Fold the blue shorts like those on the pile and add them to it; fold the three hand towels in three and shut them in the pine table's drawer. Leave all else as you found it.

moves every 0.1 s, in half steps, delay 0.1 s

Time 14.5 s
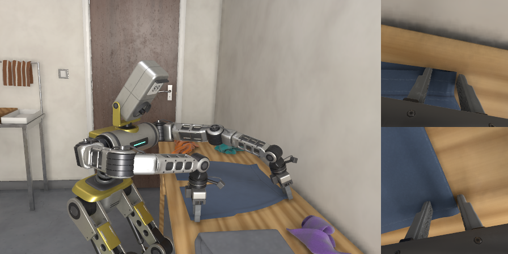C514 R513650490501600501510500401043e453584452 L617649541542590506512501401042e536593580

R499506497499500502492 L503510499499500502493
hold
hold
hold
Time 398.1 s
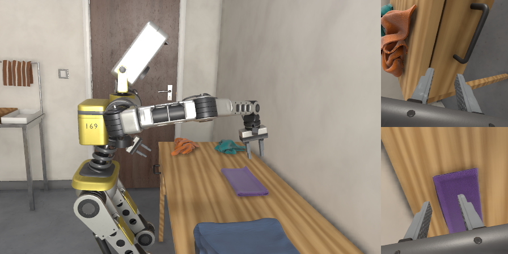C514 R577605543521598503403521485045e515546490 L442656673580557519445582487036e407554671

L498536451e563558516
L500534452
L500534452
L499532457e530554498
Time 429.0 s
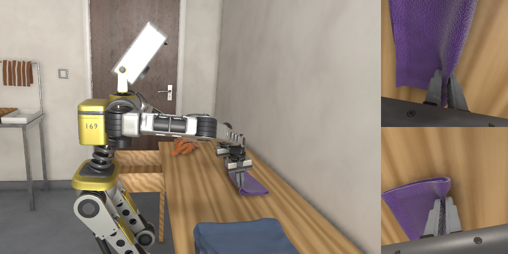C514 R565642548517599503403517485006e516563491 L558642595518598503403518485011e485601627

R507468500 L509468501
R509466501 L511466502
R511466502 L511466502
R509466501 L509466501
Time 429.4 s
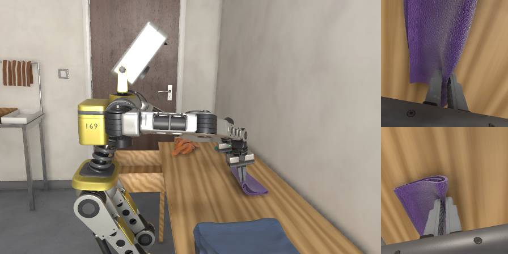C514 R567635548517599503403517485006e516559491 L560635595518598503403518485011e488597626

R509466501 L509466501
R509466501 L510466504
R508464503 L510464504
R508460503 L507458500
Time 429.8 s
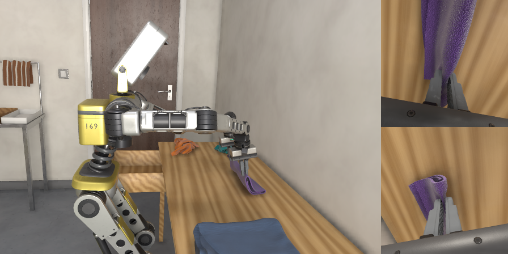C514 R568628549517599503403517485006e516556492 L562627596518598503403518485011e490593625

R507454500 L507454500
R507452500 L506452502
R506452502 L506452502
R506452502 L506452502
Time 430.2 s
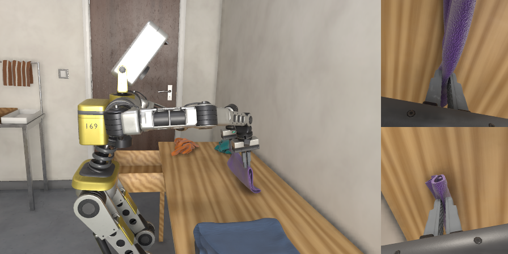C514 R570617549517599503403517485006e515552492 L563617596518598503403518485011e493588625

R504452500 L506450502
R504450500 L506450502
R506454502 L504456500
R504472500 L503472499
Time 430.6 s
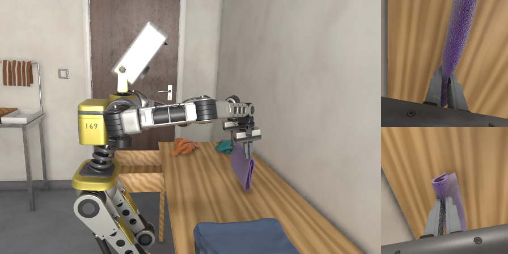C514 R571607549517599503403517485006e515547493 L564607596518598503403518485011e496582624

hold
hold
hold
hold
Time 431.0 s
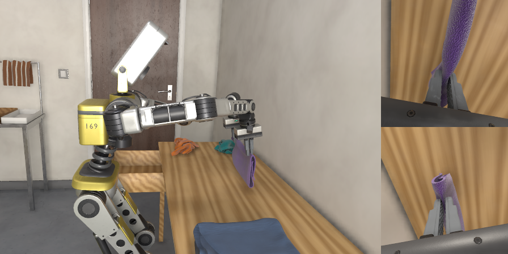C514 R571606549517599503403517485006e515547493 L565605596518598503403518485011e496581623

hold
hold
hold
hold
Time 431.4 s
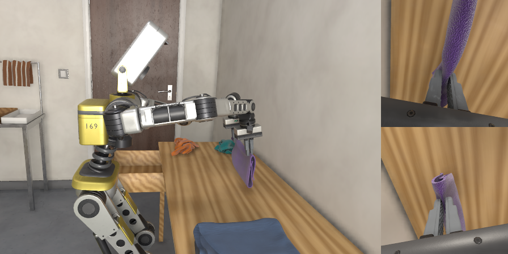C514 R571606549517599503403517485006e515547493 L565605596518598503403518485011e496581623

hold
hold
hold
hold
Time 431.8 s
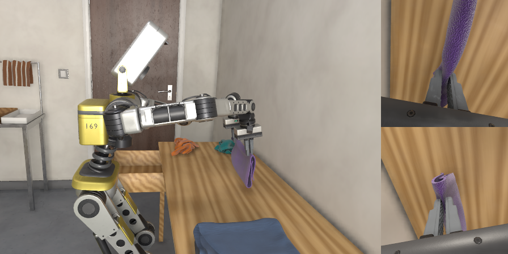C514 R571606549517599503403517485006e515547493 L565605596518598503403518485011e496581623

hold
hold
hold
R477492495499512502500 L496494495500512500500
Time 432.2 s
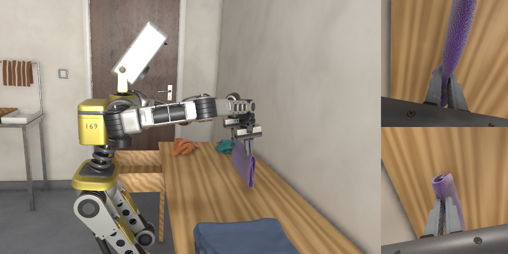C514 R571606549517599503403517485006e515547493 L565605596518598503403518485011e496581623

R456486491499524502500 L493488488499522502500
R445484489500528500500 L490484486499528502500e502486508
R445486489500528500500 L490484486499530502500e499480516
R445486489499530502500 L490484486501530503500e499476516
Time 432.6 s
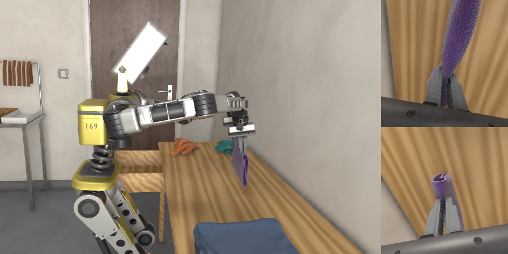C514 R561603547517599500401517503006e513541486 L563603593517599499401517503011e496579625

R445484489499530502500e490468479 L490486486501530503500e500474514
R445484489499528502500 L491486485500530500500e499476516
R446484492501528503500 L490486486500528500500e500474514
R449490494501528503500 L491488485499528502500
